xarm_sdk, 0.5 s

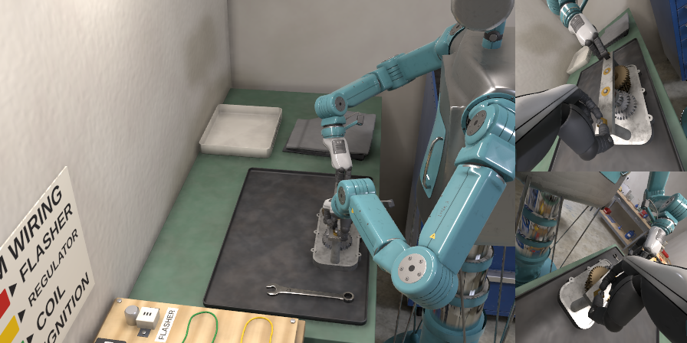R 342 -102 108, 0 -1 -100, -27 96 -1, 4, tips 18 33 106, 19 61 108, 6 44 68. L 340 107 106, 0 1 -100, -52 85 1, 4, tips 18 -33 106, 18 -61 107, 7 -44 68. Base. Camera 291 1300 1089, 17 -82 -56, -98 -18 -3
right.set_servo_cartesian([342.2, -102.4, 107.8, -179.5, -0.4, -164.2])
right.set_gripper_position(39)
right.move_thumb(18.2, 32.7, 105.8)
right.move_index(18.7, 60.6, 108.0)
right.move_middle(6.3, 43.6, 68.4)
left.set_servo_cartesian([339.7, 107.1, 106.1, 179.4, 0.4, -148.6])
left.set_gripper_position(39)
left.move_thumb(17.5, -32.9, 106.2)
left.move_index(18.0, -61.0, 107.3)
left.move_middle(6.5, -43.7, 68.1)
base.move(0.0, 0.0, 0.0)

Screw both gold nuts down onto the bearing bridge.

right.set_servo_cartesian([342.9, -104.1, 106.7, -179.7, -0.2, -227.4])
right.set_gripper_position(0)
right.move_thumb(18.2, 37.7, 103.8)
right.move_index(19.8, 53.0, 105.0)
right.move_middle(6.3, 43.7, 63.6)
left.set_servo_cartesian([339.3, 105.1, 106.1, 180.1, 0.1, -211.6])
left.set_gripper_position(0)
left.move_thumb(18.5, -40.3, 103.2)
left.move_index(19.1, -54.4, 104.5)
left.move_middle(6.6, -43.7, 63.6)
